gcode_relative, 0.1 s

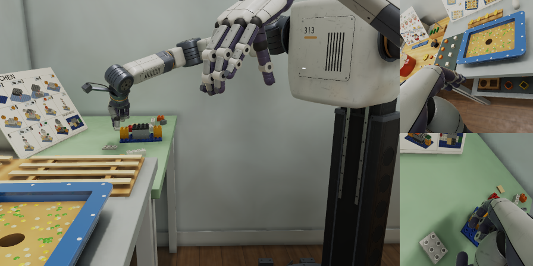R 474 -600 823, 0 0 -100, -29 -96 0, 25, tips 16 19 106, 16 75 108, 6 44 74, -10 40 66, -22 39 60. L 592 199 1086, 0 0 -100, -100 0 0, 96, tips 15 12 123, 21 -106 124, 4 -106 125, -13 -107 122, -28 -104 102. Base. Camera 941 592 1150, -55 -79 -26, -82 58 -1

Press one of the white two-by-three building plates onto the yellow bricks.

T1 G91 G1 X7.2 Y2.5 Z-10.0 A0.2 B0.0 C-6.2 S25.1
